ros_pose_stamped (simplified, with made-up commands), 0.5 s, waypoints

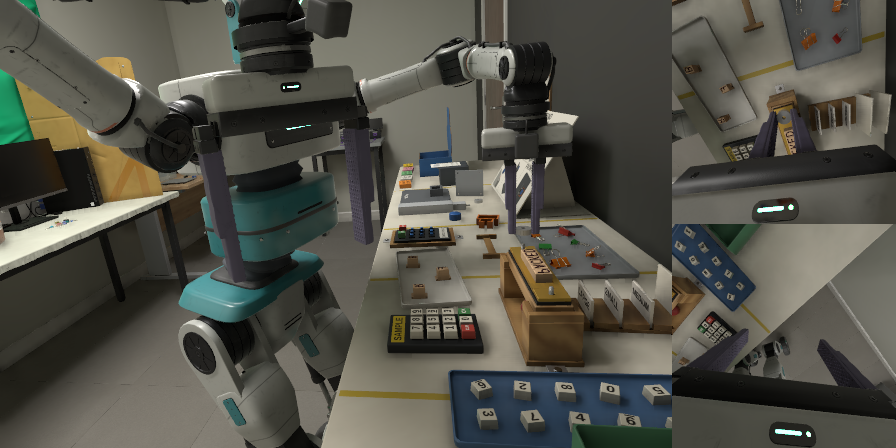R 385 -330 241, 0 -1 -100, -48 -88 1, 128. L 515 96 135, 0 0 -100, 97 25 0, 24. Base. Camera 639 -630 378, -55 78 -29, 83 54 -12
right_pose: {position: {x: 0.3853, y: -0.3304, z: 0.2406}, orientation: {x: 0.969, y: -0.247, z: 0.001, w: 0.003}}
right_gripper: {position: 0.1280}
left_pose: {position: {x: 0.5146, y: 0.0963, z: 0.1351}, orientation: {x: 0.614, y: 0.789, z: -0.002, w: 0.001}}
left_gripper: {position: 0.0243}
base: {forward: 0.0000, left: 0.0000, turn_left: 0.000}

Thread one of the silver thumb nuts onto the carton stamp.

right_pose: {position: {x: 0.3854, y: -0.3306, z: 0.2405}, orientation: {x: 0.969, y: -0.247, z: 0.000, w: 0.003}}
left_pose: {position: {x: 0.5156, y: 0.0913, z: 0.1196}, orientation: {x: 0.614, y: 0.789, z: -0.001, w: 0.001}}
left_gripper: {position: 0.0126}
base: {forward: -0.0002, left: 0.0000, turn_left: 0.000}
